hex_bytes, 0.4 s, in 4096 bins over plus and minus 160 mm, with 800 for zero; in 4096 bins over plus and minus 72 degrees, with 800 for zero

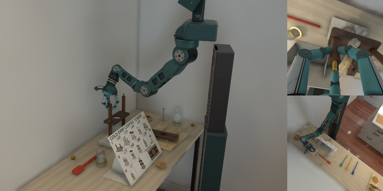R -193 813 1933, 0 100 0, 65 0 76, 18, tips 0 -18 150, 14 8 150, -15 9 151. Base. Camera 1094, 1 35 94, 100 -3 0

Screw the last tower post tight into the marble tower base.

7FB7F9804800800D34FC38008267ED7E27EF7D88277F17D7800800800
